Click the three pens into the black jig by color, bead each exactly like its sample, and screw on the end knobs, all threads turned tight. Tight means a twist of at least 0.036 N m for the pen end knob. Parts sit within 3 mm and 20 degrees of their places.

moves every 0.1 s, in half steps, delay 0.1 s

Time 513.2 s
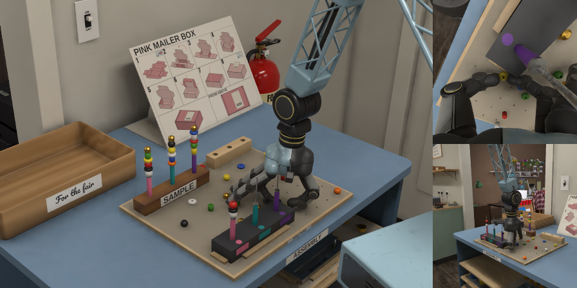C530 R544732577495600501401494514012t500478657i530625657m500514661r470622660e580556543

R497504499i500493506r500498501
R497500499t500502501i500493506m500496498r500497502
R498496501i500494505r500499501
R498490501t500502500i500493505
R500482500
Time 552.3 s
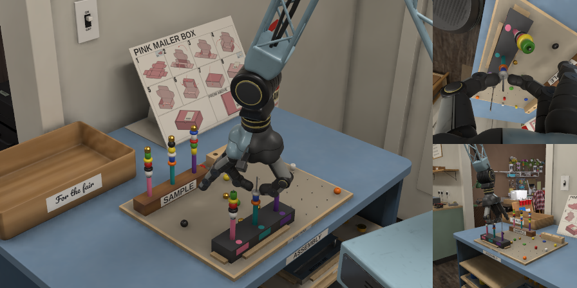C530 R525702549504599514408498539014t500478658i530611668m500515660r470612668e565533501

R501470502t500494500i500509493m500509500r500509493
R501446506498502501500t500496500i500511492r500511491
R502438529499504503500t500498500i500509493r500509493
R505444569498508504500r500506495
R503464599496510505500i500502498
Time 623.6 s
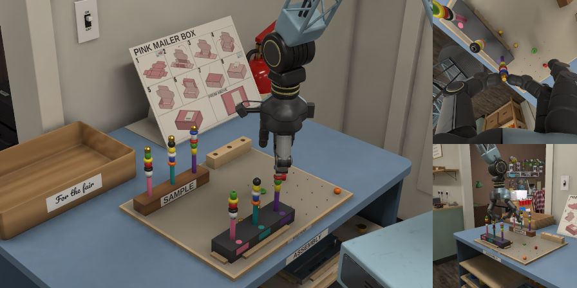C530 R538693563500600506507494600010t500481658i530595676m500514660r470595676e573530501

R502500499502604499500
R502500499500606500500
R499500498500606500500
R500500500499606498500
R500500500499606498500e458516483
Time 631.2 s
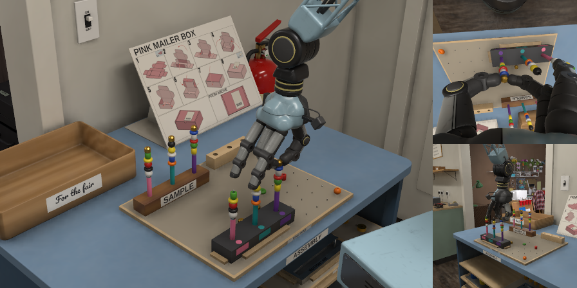C530 R538694562493600495419491443010t500481657i530602673m500515660r470600674e603535526

R500500500500604500500
R501500502500602500500i500495502r500497501
R501500502500598500500
R500500500500596500500
R500500500500596500500
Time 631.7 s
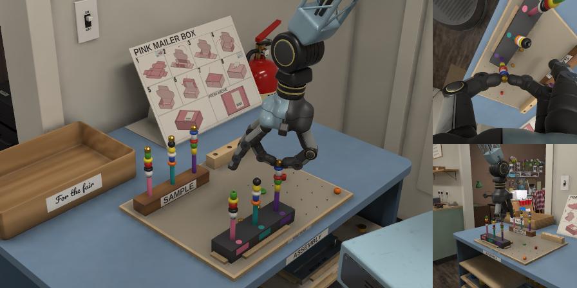C530 R538694563492600502405491530010t500481657i530596676m500515660r470595676e592530515

R502500499501596497500
R500500500501596497500
R500500500502596499500
R503500501500596500500
R502500499500596500500
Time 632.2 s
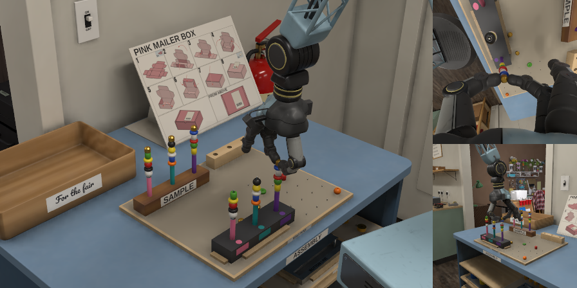C530 R538694563497600508462492592010t500481657i530595676m500514660r470594676e579529505

R500500500500596500500
R500500500502598499500
R502500499501600497500
R500500500499602498500
R500500500500604500500
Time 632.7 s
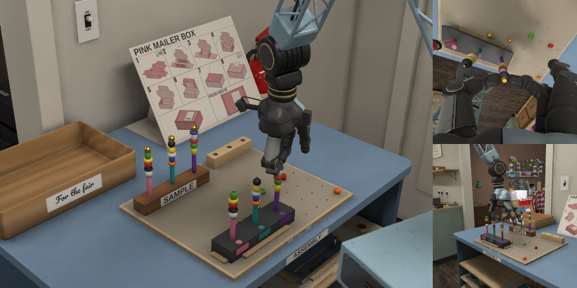C530 R539694562504600507548492587010t500481657i530595676m500515660r470594676e566531497

R502500499500606500500
R501500497502606499500
R500500500502606499500
R500500500500606500500
R500500500500604500500
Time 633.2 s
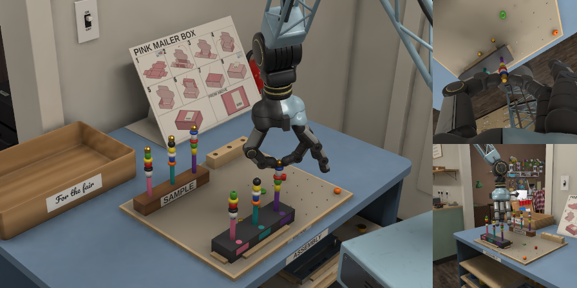C530 R539694562508600501599492511010t500481657i530595676m500514660r470594676e553536490

R500500500500602500500
R500500500499590498500
R500500500500572500500
R500500500500542500500
hold
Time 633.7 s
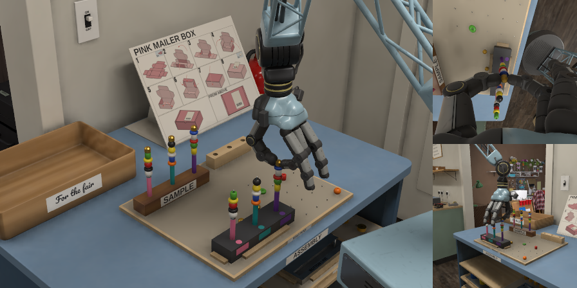C530 R539694562507600495580491441010t500481657i530595676m500515660r470594676e544541486

hold
Rt500503499m500494497
R500498500t500501500m500497499
Rt500499500m500501500
R500498500500496500500
R502494499500476500500
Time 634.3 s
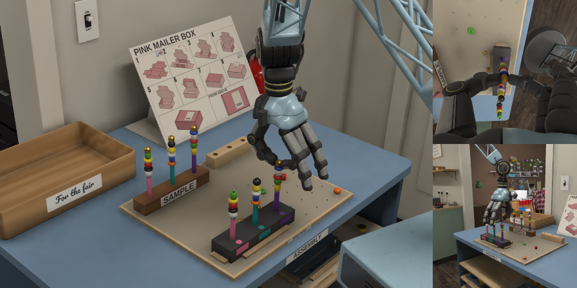C530 R539694562507600495576492436012t500480658i530595676m500516660r470594676e543541486

R502488499500448500500t500499499m500501499
R502486499500420500500t500497499m500502499
R501488502500404500500t500495500i500502499m500505500r500502499
R501492502500396500500t500497500i500515492r500514493
R501496502500394500500t500498501i500520489r500520489
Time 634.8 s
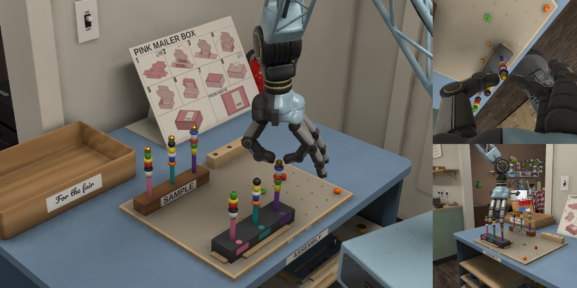C530 R539692562508600499599491491018t500477657i530596676m500519660r470595676e550537487

R500500500500394500500i500520488m500502500r500517490
R500500500500394500500i500516489r500515489
R500500500500396500500i500510492r500512491
R501498502500400500500i500506494
R500500500500402500500i500504497r500506496
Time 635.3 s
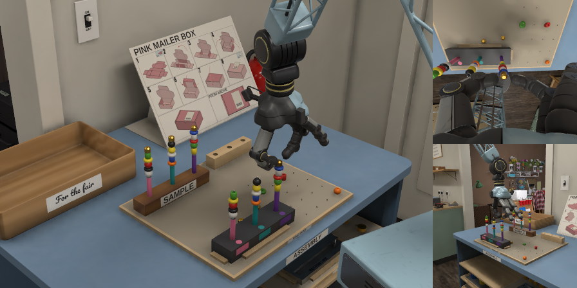C530 R539691562506600507564491576022t500476658i530621660m500522660r470621660e561531492

R500500500500404500500i500504496
R500500500498404501500r500501499
R501498502498404501500i500502498
R501498502498406501500r500502498
R500500500501408502500
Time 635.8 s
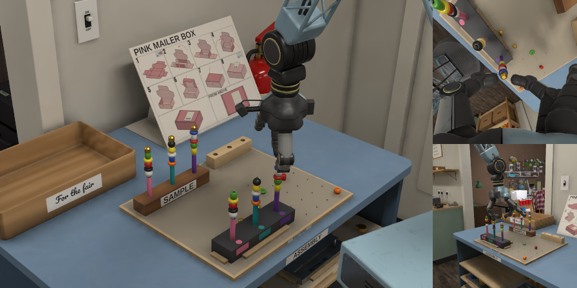C530 R538691563499600508482492598022t500476658i530625657m500522660r470622659e574528499

R499500498501408502500
R500500500498408501500
R500500500498408501500
R500500500498406501500
R500500500500406500500
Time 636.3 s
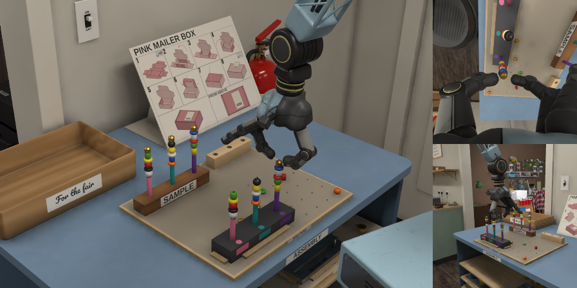C530 R538691563493600505415491553022t500476658i530625657m500522660r470622659e586528507

R500500500500404500500
R500500500498404501500
R500500500498404501500
R500500500498402501500
R500500500500400500500
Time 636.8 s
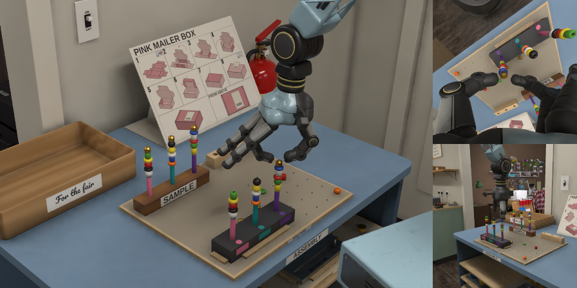C530 R538691562492600498405492469022t500476658i530625657m500522660r470622659e597530517

R500500500500396500500
R502500499498394501500
R502500499498394501500
R500502500500396500500
R500506500500396500500
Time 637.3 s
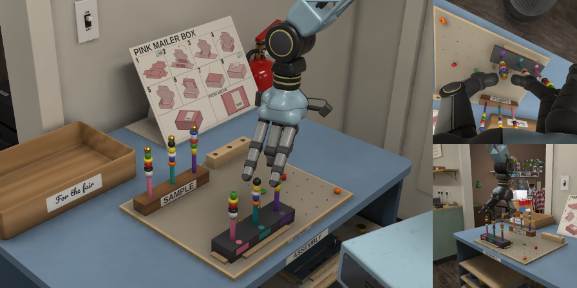C530 R538691562497600492470491405022t500476658i530625657m500522660r470622659e606535528

R500512500500402500500
R502516499500418500500
R500514500500444500500
R499506498500472500500
R500502500
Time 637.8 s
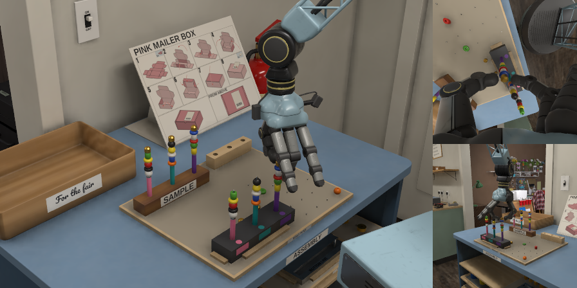C530 R538694562503600492539492408022t500476658i530625657m500522660r470622659e611542536

hold
hold
Rt500503500m500497500r500502498
Rt500505500m500495500
Rm500495500
Rt500504500m500495500
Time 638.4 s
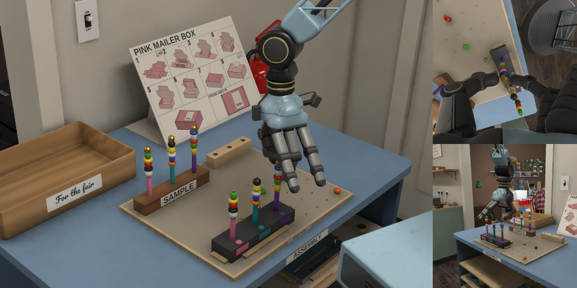C530 R538694562503600492540492409018t500478658i530625657m500520660r470622659e611542537

Rt500503500m500495500
Rt500498500m500499500
Rt500500499i500498502m500497498r500502498
Rt500502498i500493506m500495497r500499501
Rt500504498m500493496r500495504
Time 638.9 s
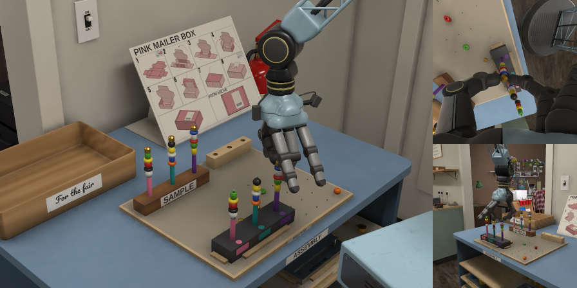C530 R538694562503600492540492409013t500480658i530625657m500516660r470621660e611542537

Ri500492506r500492506
R500500500500512500500t500505498i500492506m500493497r500491507
R500500500500536500500i500492506r500492506
R500498500500564500500i500492505r500492505
R500500500500586500500i500492505r500496502
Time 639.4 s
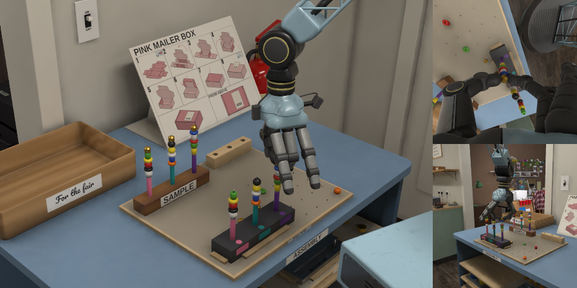C530 R538694562502600492530492405010t500481657i530613666m500515660r470612667e610541536

R500500500500600500500i500492505r500498501
R500500500500606500500i500492505r500495503
R500500500500606500500i500492505r500493504
R498500501500606500500i500493504r500494503
R498500501500606500500
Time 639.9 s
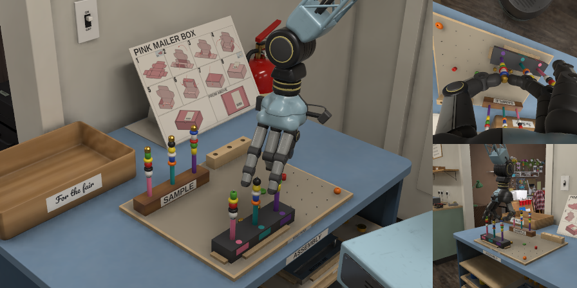C530 R538694562496600493454492411010t500481657i530603673m500515660r470605672e604536528

R500500500500606500500i500498501r500497501
R500500500500604500500i500499500r500496502
R501500502500602500500
R501500502500600500500i500499500r500496502
R500500500500598500500i500498501
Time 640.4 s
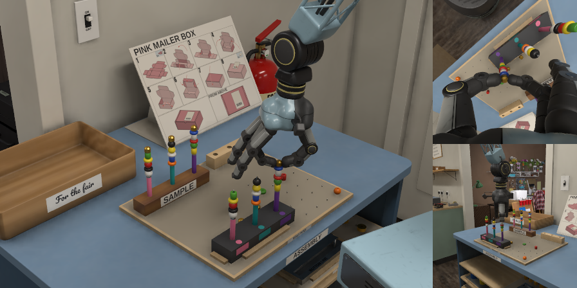C530 R538694562491600499401491486010t500481657i530597676m500515660r470598675e594531517

R500500500500598500500
R500500500499596498500
R500500500501596497500
R500500500502596499500
R502500499502596499500
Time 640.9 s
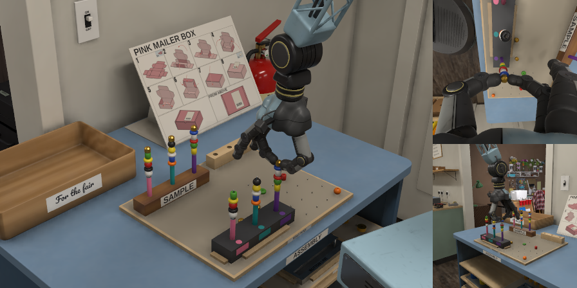C530 R538694563494600506433492574010t500481657i530595676m500515660r470595676e582529507

R503500501500596500500
R500500500500596500500
R500500500500596500500
R502500499499598498500
R502500499499602498500
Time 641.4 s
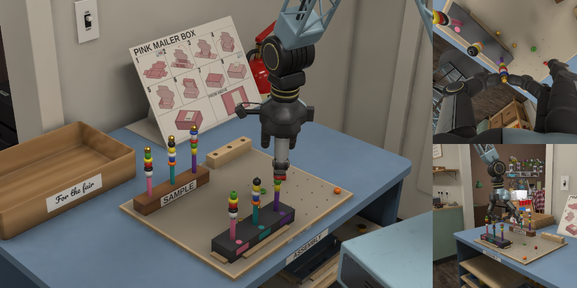C530 R538694563500600508505492600010t500481657i530595676m500515660r470595676e569530498

R500500500502604499500
R502500499502604499500
R502500499500606500500
R500500500499606498500
R500500500499606498500
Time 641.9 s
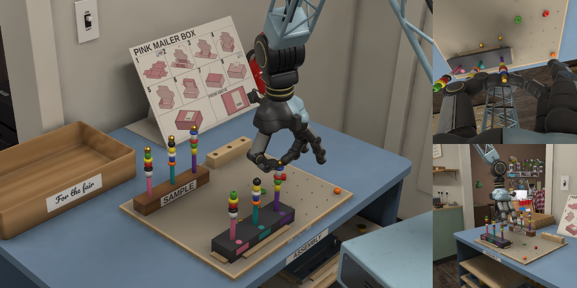C530 R539695562507600504588492548010t500481657i530595676m500515660r470595676e555534491

R499500498500606500500
R500500500500606500500
R500500500500596500500
R499500498499580498500
R502500499500558500500
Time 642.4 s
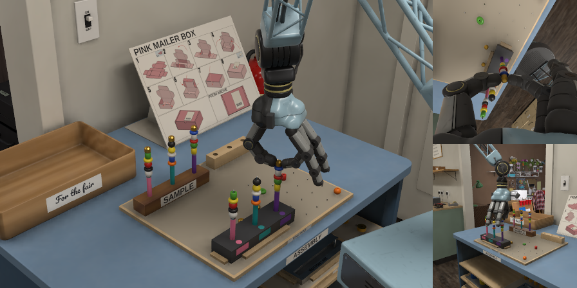C530 R539695562507600496590492457010t500481657i530595676m500515660r470595676e544541486

R500500500500528500500
hold
hold
R502498499t500503499
R502498499500500500500t500501500m500497499
Rt500499500m500501500
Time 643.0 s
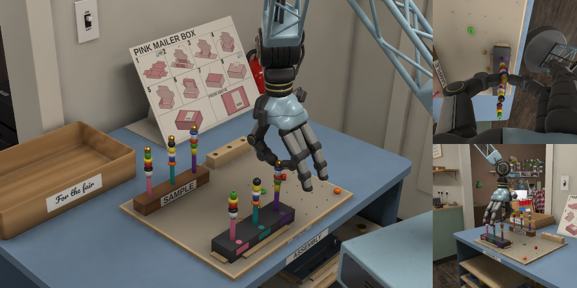C530 R539695562506600494576492436010t500481657i530595676m500515660r470595676e541542485

R500498500500496500500
R500494500500474500500m500501500
R501488502500448500500t500499499m500501499
R503486501500422500500t500497499m500503499
R503488501500404500500t500496500i500504498m500505500r500504498
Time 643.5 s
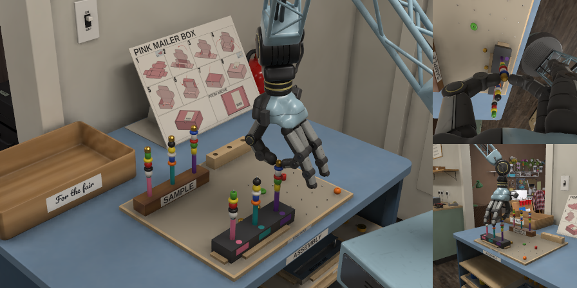C530 R539694562507600495583492445013t500480658i530595676m500516661r470595676e544541485

R500492500500396500500i500516491r500516491
R500496500502394499500i500520488r500519489
R500500500500394500500i500520487r500518489
R500500500500394500500i500515489r500515489
R501500502500396500500i500510492r500511491
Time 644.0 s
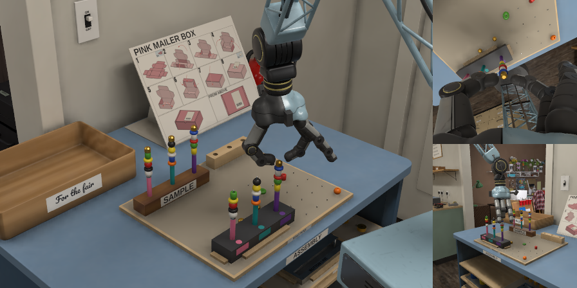C530 R539692562508600503592491538021t500476657i530613666m500521660r470613666e555534488

R500500500501398502500i500507495
R498498501501402502500
R501498502500404500500r500502498
R500498500500404500500
R500500500498404501500i500501499
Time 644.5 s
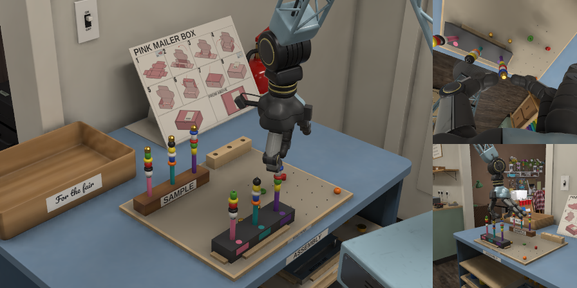C530 R538692563503600509526491596022t500476657i530624658m500521660r470624658e567529495

R500500500498406501500
R501500502500408500500
R500500500500408500500
R501500497498408501500
R502500499498408501500
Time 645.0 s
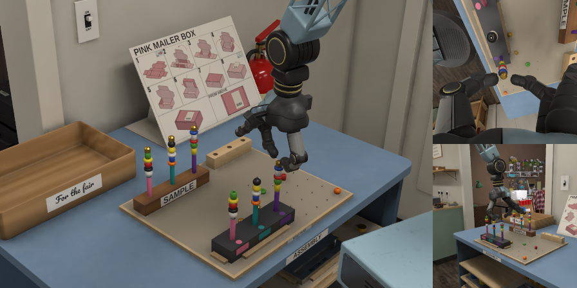C530 R538692563496600508451491587022t500476657i530623658m500521660r470624657e580528503

R501500502498408501500
R500500500498406501500
R500500500500404500500
R500500500500404500500
R500498500498404501500
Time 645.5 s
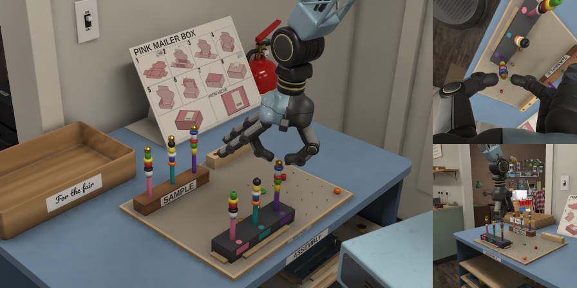C530 R538691562492600501401492512022t500476657i530623658m500521660r470624657e591529512

R500500500498402501500e534514536
R500500500498398501500
R499500498500396500500
R500500500500396500500
R502502499498394501500
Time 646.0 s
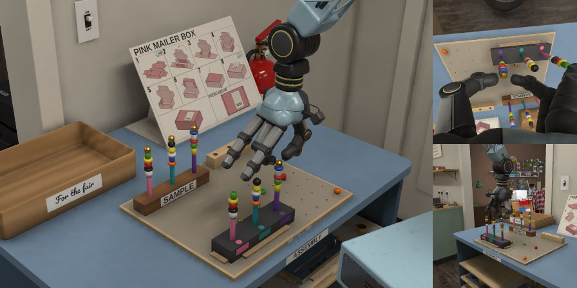C530 R538691562494600495423492437022t500476657i530623658m500521660r470624657e600532522

R500502500498394501500
R500508500500394500500
R500512500500402500500
R502514499500420500500
R502512499500444500500
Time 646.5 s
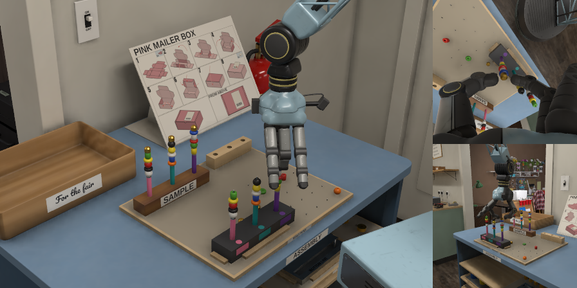C530 R538692562501600492507492401022t500476657i530623658m500521660r470624657e607538532

R500508500500472500500
hold
R500500500
hold
hold
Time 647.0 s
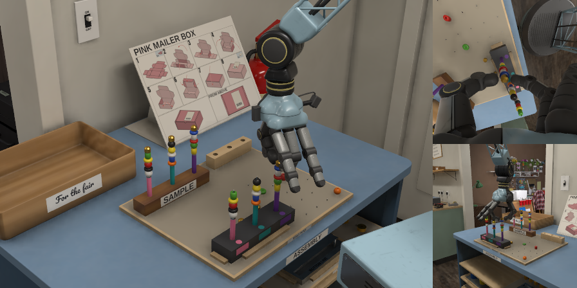C530 R538694562504600492541491409022t500476657i530623658m500521660r470624657e608541535

Rt500501500m500498500
Rt500505500m500495500
Rm500495500
Rm500495500
Rt500504501m500495500
Rt500498500m500498500
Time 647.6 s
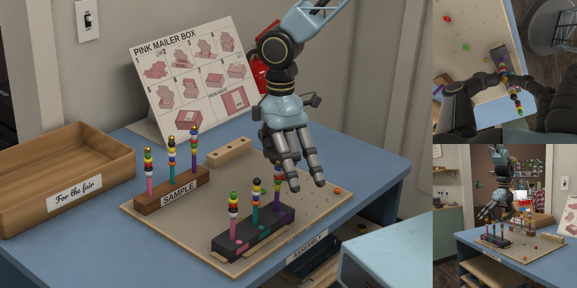C530 R538694562503600492540492409014t500479657i530623658m500517660r470624657e608541535

Rt500501499i500500499m500496498r500499501
Rt500503497i500497503m500492495r500494505
R500500500500502500500t500506496i500493506m500489493r500493506
R500500500500524500500t500506497i500492506m500490494r500492506
R500500500500550500500t500507498i500491507m500489495r500492506
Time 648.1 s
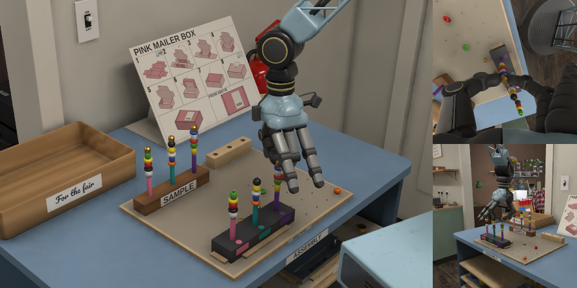C530 R538694562503600492539492409010t500480657i530619662m500514660r470620660e608541535

R498498501500576500500i500493505r500492506
R500498500500594500500t500506498i500493505r500492505
R500500500500604500500i500496503m500489494r500492505
R500500500500606500500i500496502r500492505
R499500503500606500500i500499500r500492505
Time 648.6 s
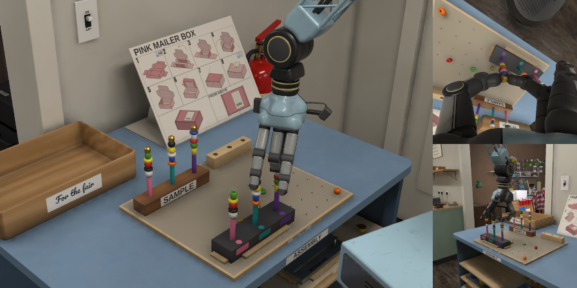C530 R538694562498600492472492404009t500481657i530609670m500514660r470608669e604537529

R498502501500604500500r500492505
R500502500500604500500r500491504
R500502500500606500500
R500502500500604500500
R500502500500602500500
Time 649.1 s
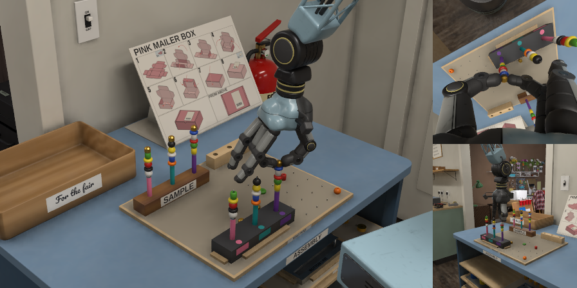C530 R538694562492600498403491477009t500481657i530602674m500514660r470596675e595532519

R500502500500600500500
R500504500500600500500
R502504499500598500500
R500504500500598500500
R500504500499596498500
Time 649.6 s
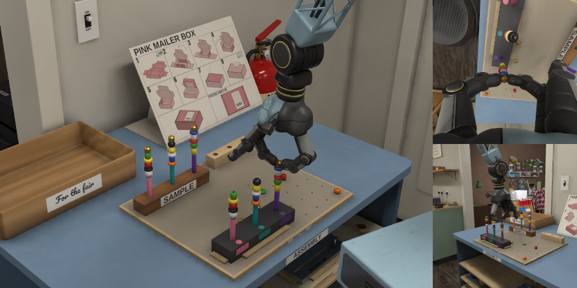C530 R538695563493600505422491562009t500482656i530602674m500514660r470595676e584529509

R502502499499596498500
R502502499499590498500
R502502499502578499500
R500504500502558499500
R500504500502530499500
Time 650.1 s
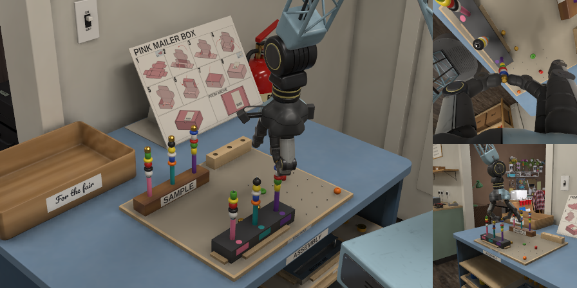C530 R538695563499600508488491599009t500482656i530602674m500514660r470595676e572530500

hold
R502502499499500498500
hold
hold
Rt500503499i500504498m500493496
